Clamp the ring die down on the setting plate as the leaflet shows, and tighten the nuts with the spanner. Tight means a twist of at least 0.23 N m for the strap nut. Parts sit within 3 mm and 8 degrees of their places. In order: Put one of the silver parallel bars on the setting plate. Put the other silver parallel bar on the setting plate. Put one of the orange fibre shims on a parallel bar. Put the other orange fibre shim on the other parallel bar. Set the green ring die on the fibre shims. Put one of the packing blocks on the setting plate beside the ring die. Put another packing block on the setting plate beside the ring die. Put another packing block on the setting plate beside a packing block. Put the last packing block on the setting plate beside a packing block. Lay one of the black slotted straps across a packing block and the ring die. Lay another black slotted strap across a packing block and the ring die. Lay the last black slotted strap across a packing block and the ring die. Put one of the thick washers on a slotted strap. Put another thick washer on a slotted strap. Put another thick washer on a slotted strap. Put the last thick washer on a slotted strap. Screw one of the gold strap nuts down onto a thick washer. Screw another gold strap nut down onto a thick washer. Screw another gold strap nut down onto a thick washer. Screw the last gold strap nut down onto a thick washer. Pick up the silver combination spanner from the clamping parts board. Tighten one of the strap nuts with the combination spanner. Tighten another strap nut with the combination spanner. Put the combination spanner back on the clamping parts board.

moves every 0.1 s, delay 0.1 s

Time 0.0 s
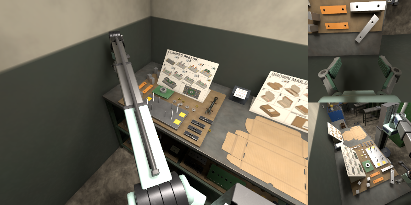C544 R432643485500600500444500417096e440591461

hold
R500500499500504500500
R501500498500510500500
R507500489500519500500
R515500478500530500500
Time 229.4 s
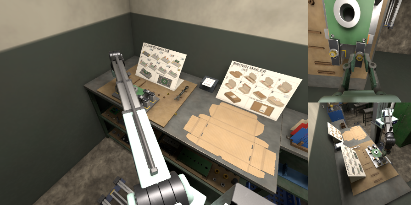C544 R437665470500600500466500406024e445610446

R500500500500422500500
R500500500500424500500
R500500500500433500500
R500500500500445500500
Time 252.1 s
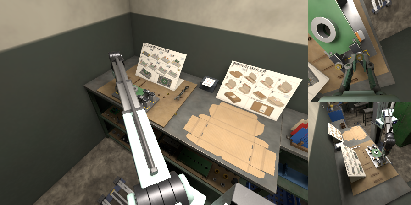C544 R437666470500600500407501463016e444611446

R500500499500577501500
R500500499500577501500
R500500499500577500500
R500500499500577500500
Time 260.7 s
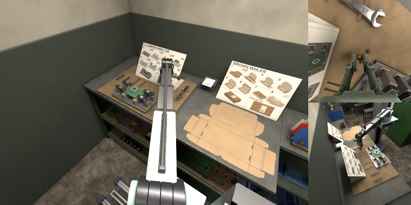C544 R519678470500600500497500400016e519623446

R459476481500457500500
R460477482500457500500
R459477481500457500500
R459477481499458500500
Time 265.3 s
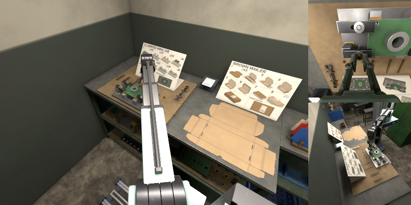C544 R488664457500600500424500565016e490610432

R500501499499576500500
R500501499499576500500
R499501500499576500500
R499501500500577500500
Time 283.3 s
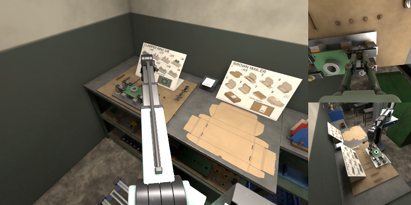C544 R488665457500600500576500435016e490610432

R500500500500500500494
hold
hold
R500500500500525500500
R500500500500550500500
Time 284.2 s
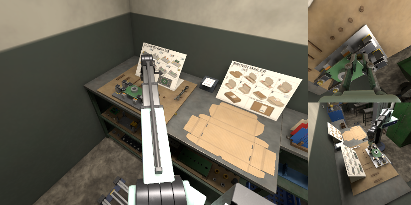C544 R488665457500600500521500402016e490610432

R500500500500578500500
R500500500500578500500
R500500500500578500500
R500500500500578500500
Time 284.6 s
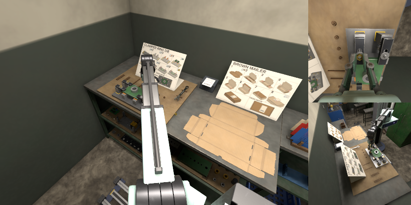C544 R488665457500600500437500422016e490610432

R500500500500578500500
R500500500500578500500
R500500500500578500500
R500500500500578501500
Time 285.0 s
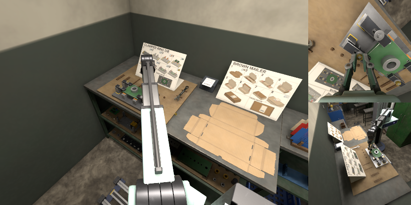C544 R488665457500600500400500500016e490610432

R500500500500577501500
R500500500500577500500
R500500500500578500500
R500500500500578500500
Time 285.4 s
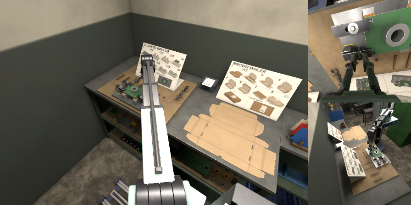C544 R488665457500600500437500578016e490610432

R500500500500578500500
R500500500500578500500
R500500500500578500500
R500500500500576500500
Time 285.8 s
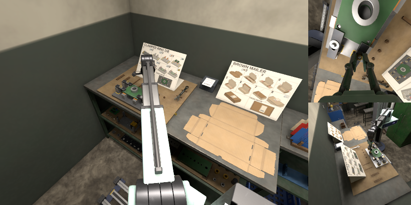C544 R488665457500600500521500598016e490610432

R500500500500567500500
R500500500500555500500
R500500500500539500500
R500500500500525500510
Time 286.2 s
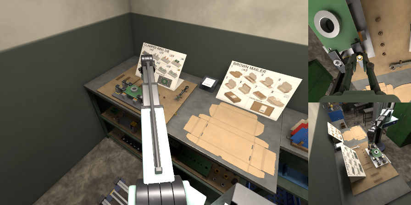C544 R488665457500600500584500554016e490611432

R500500500500513500508
hold
hold
hold
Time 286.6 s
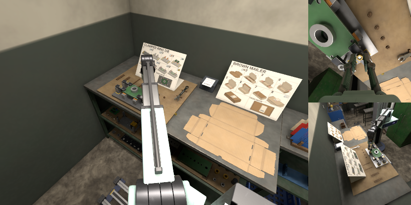C544 R488665457500600500594500534025e490611432

hold
R500500500500475500500
R500500500500450500500
R500500500500431500500
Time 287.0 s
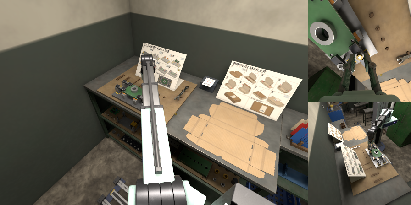C544 R488665457500600500589500546024e490611432

R500500500500425500500
R500500500500423500500
R500500500500423500500
R500500500500422500500
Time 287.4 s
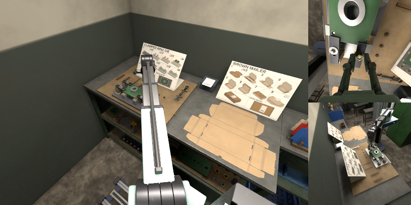C544 R488665457500600500524500597024e490611432

R500500500500422500500
R500500500500422500500
R500500500500422500500
R500500500500422500500
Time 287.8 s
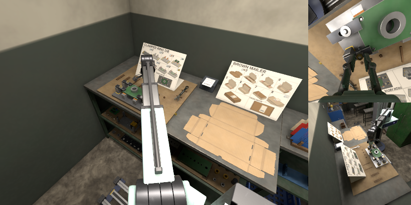C544 R488665457500600500440500580024e490611432

R500500500500422500500
R500500500500423500500
R500500500500423500500
R500500500500422500500
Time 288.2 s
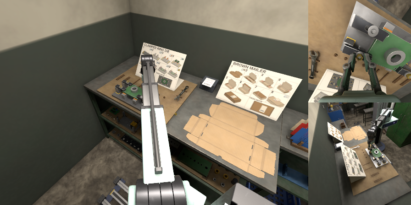C544 R488665457500600500400500503024e490611432

R500500500500422500500
R500500500500422500500
R500500500500422500500
R500500500500422500500
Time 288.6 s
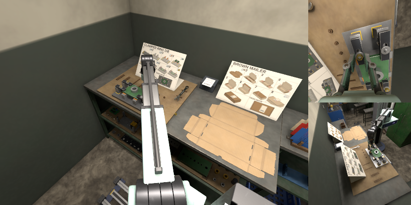C544 R488665457500600500435500424024e490611432

R500500500500422500500
R500500500500422500500
R500500500500424500500
R500500500500433500500
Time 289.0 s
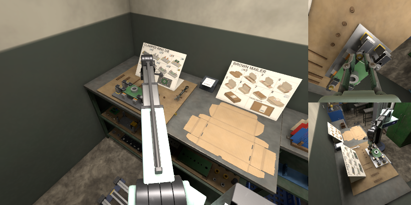C544 R488665457500600500519500402024e490611432

R500500500501445500500
R500500500501462500500
R500500500500475500488
R500500500500487500500
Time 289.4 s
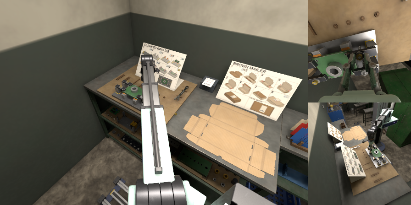C544 R488665457500600500571500429024e490611432

hold
hold
hold
hold
R500500500500500500494
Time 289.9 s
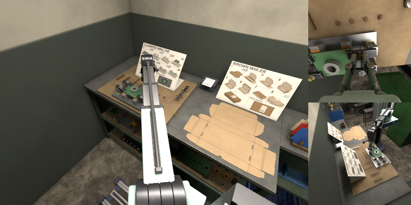C544 R488665457500600500576500435016e490611432

hold
hold
R500500500500525500500
R500500500500550500500
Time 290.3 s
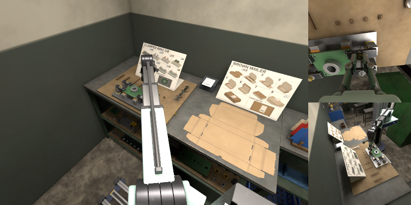C544 R488665457500600500576500435016e490611432

R500500500500569500500
R500500500500575500500
R500500500500577500500
R500500500499577500500
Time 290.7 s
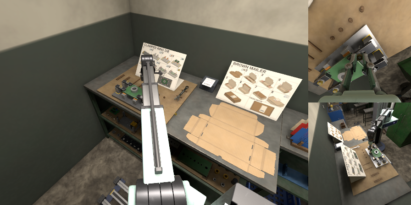C544 R488665457500600500521500402016e490611432

R500500500499578500500
R500500500499578500500
R500500500500578500500
R500500500500578500500
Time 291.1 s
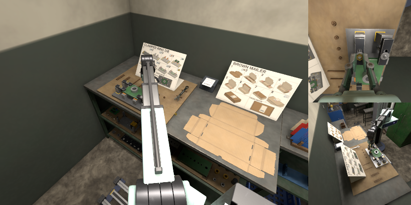C544 R488665457500600500437500422016e490611432

R500500500500578500500
R500500500500578500500
R500500500500578500500
R500500500500578500500
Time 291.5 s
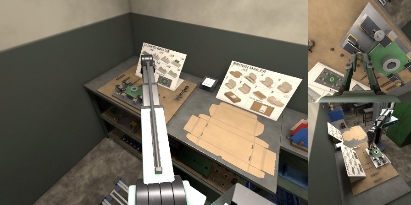C544 R488665457500600500400500500016e490611432

R500500500500578500500
R500500500500578500500
R500500500500578500500
R500500500500578500500
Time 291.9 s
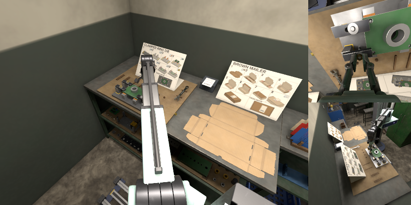C544 R488665457500600500437500578016e490611432

R500500500500577500500
R500500500500577500500
R500500500500578500500
R500500500500576500500
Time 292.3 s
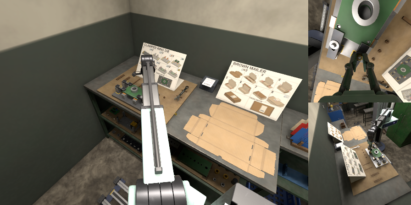C544 R488665457500600500521500598016e490611432

R500500500500567500500
R500500500500555500500
R500500500500539500500
R500500500500525500510
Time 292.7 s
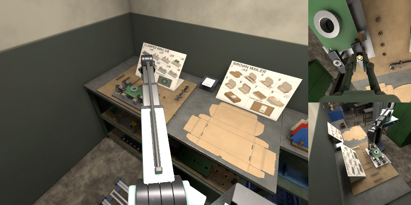C544 R488666457500600500584500554016e490611432

R500500500500513500508
hold
hold
hold
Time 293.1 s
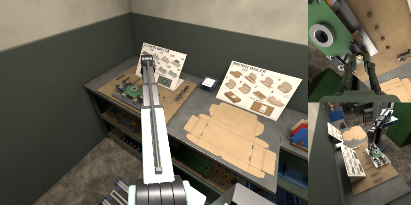C544 R488666457500600500594500534025e490611432

hold
R500500500500475500500
R500500500500451500500
R500500500500432500500
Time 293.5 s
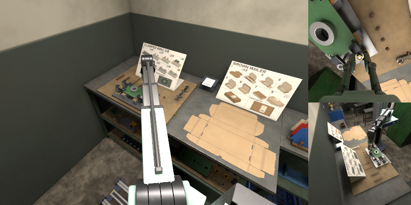C544 R488666457500600500589500546024e490611432

R500500500500425500500
R500500500500423500500
R500500500500422500500
R500500500500422500500
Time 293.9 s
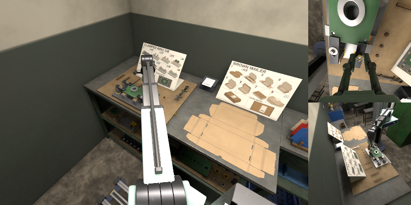C544 R488666457500600500525500597024e490611432

R500500500500422500500
R500500500500422500500
R500500500500422500500
R500500500500422500500
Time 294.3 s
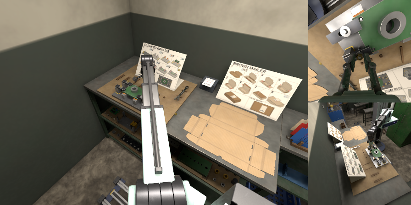C544 R488666457500600500440500580024e490611432

R500500500500422500500
R500500500500422500500
R500500500500422500500
R500500500500422500500
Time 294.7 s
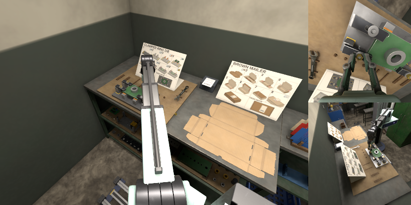C544 R488666457500600500400500503024e490611432

R500500500500423500500
R500500500500423500500
R500500500500422500500
R500500500500422500500
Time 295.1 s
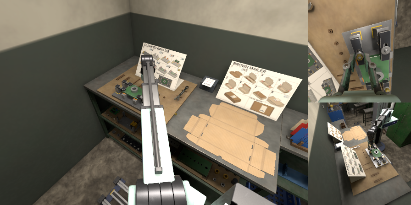C544 R488666457500600500435500424024e490611432

R500500500500422500500
R500500500500422500500
R500500500500424500500
R500500500500433500500
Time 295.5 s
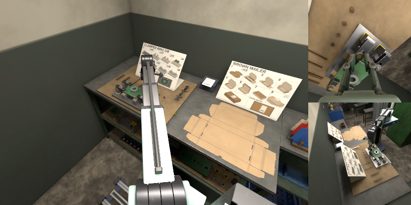C544 R488666457500600500518500402024e490611432

R500500500500445500500
R500500500500461500500
R500500500500475500487
hold
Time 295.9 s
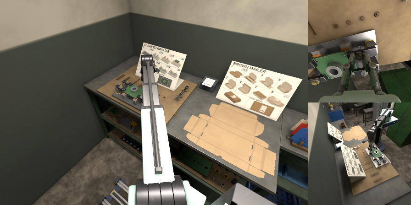C544 R488666457500600500571500430024e490611432

hold
hold
hold
hold
R500500500500500500494
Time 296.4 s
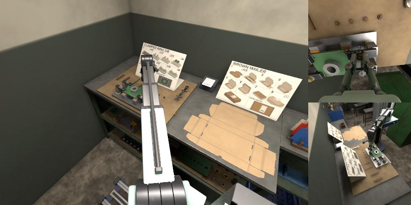C544 R488666457500600500576500435016e490611432

hold
hold
R500500500500522500500
R500500500500544500500
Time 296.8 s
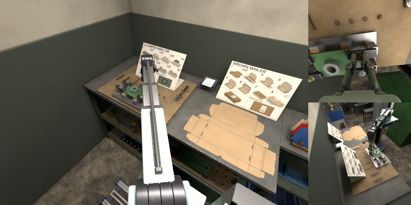C544 R488666457500600500575500434016e490611432

R500500500500562500500
R500500500500568500500
R500500500500570500500
R500500500500568500500
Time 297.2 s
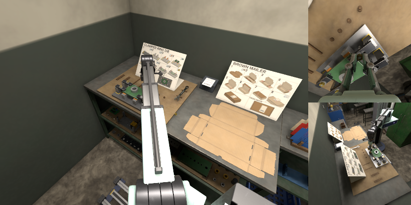C544 R488666457500600500518500402016e490611432

R500500500500555500500
R500500500500541500500
R500500500500530500500
R500500500500526500500
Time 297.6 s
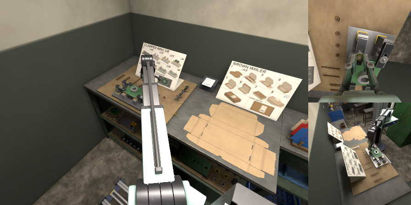C544 R488666457500600500458500409016e490611432

R500500500500524500500
R500500500500526500500
R500500500500538500500
R500500500500552500500
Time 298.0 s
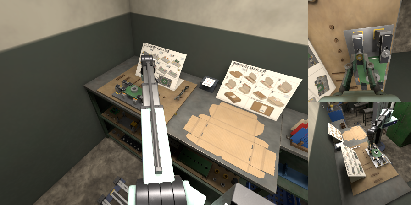C544 R488666457500600500433500426016e490611432

R500500500500563500500
R500500500500568500500
R500500500500570500500
R500500500500570500500
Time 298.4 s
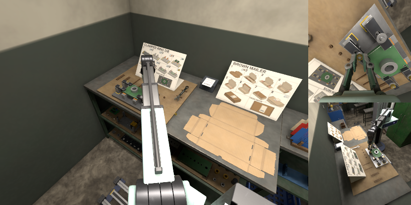C544 R488666457500600500401500487016e490611432

R500500500500571500500
R500500500500571500500
R500500500500571500500
R500500500500570500500
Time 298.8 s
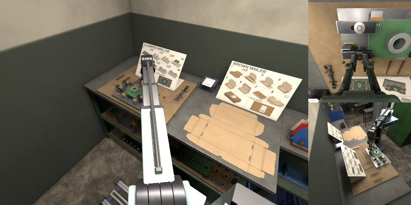C544 R488666457500600500422500563016e490611432

R500500500500570500500
R500500500500570500500
R500500500500571500500
R500500500500568500500
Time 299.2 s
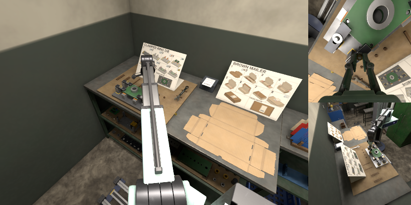C544 R488666457500600500492500600016e490611432

R500500500500556500500
R500500500500542500500
R500500500500527501500
R500500500500494500500
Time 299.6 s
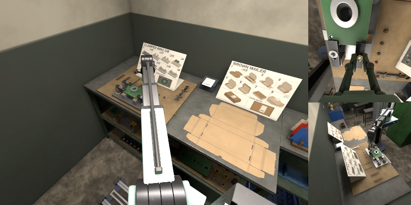C544 R488666457500600500551500586016e490611432

hold
hold
hold
hold
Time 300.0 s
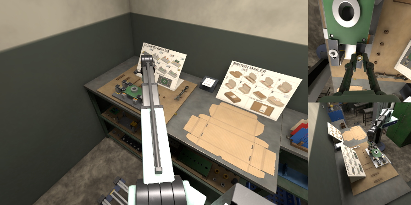C544 R488666457500600500543500590016e490611432

R500500500500499500510
hold
R500500500500500500500
hold
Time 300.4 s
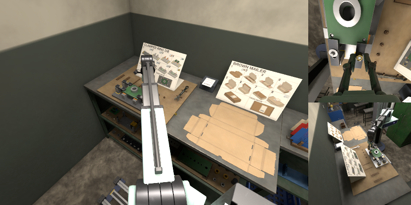C544 R488666457500600500542500591027e490611432

hold
hold
R500493500501500502500
R503487498503501505500
R514487490508503512500
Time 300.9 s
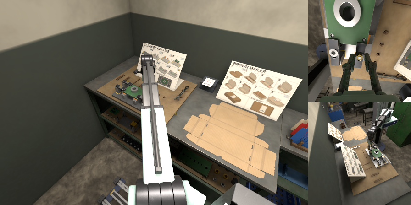C544 R488665457499600501543500590026e490611432

R528492481512504519500
R540501472514505521500
R546509468513504520500
R548515466512504519500
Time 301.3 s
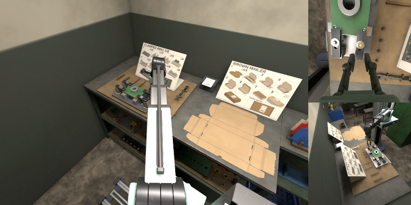C544 R497663450480597514547497588026e505609420

R549518466512504519500
R550519465512504520500
R549519465512504521500
R549520466512504521500
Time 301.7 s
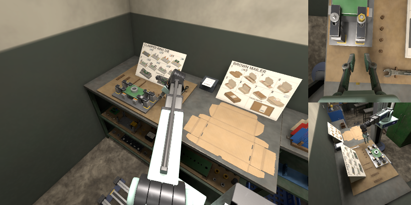C544 R514669439460587528551496586026e528618401

R549520466512504521500
R549520466511503519500
R547519467509503518500
R540518472508503517500
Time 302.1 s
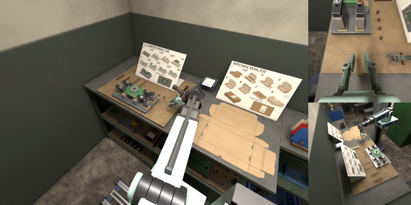C544 R530675427442571541556497583026e549632383

R531516478508502516500
R520514487506502511500
R510512494503501507500
R503508498
